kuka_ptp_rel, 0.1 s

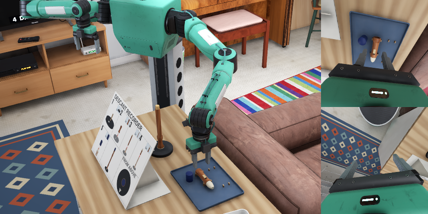R joints 107 40 -81 127 -68 98 -91, 404 -128 324, 0 0 -100, 0 100 0, 110. L joints 82 53 -90 49 90 -80 49, 697 615 87, 4 1 -100, -81 59 -2, 46. Torso joints 624. Base. Camera 1870 1170 1180, -72 -44 -54, -49 87 -6

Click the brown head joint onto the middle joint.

R: PTP_REL {A1 0.04, A2 -0.01, A3 0.02, A4 0.06, A5 0.03, A6 0.00, A7 0.08}
L: PTP_REL {A1 -0.90, A2 -0.38, A3 0.25, A4 -0.89, A5 0.05, A6 0.74, A7 -0.54}
